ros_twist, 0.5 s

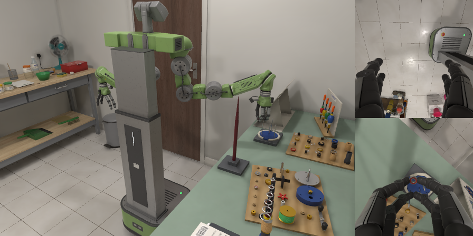R 281 -638 153, -1 1 -100, 78 63 0, 12, tips 18 -15 146, 18 14 146, -18 4 146, -18 -7 146. L 36 472 101, 0 0 -100, 0 -100 0, 126, tips 18 74 147, 18 -74 147, -18 -74 147, -18 74 147. Base. Camera -1179 -1042 820, 75 52 -41, 57 -82 -3

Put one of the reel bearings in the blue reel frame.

right_twist: {linear: {x: 0.127, y: -0.105, z: -0.058}, angular: {x: -0.01, y: -0.01, z: -0.25}}
right_gripper: {position: 0.000}
right_thumb: {thumb_x: 0.000, thumb_y: 0.000, thumb_z: 0.000}
right_index: {index_x: 0.000, index_y: 0.000, index_z: 0.000}
right_middle: {middle_x: 0.000, middle_y: 0.000, middle_z: 0.000}
right_ring: {ring_x: 0.000, ring_y: 0.000, ring_z: 0.000}
left_twist: {linear: {x: 0.001, y: -0.001, z: 0.001}, angular: {x: 0.00, y: 0.00, z: 0.00}}
left_gripper: {position: 0.126}
left_thumb: {thumb_x: 0.000, thumb_y: 0.000, thumb_z: 0.000}
left_index: {index_x: 0.000, index_y: 0.000, index_z: 0.000}
left_middle: {middle_x: 0.000, middle_y: 0.000, middle_z: 0.000}
left_ring: {ring_x: 0.000, ring_y: 0.000, ring_z: 0.000}
cmd_vel: {linear: {x: 0.000, y: 0.000}, angular: {z: 0.000}}
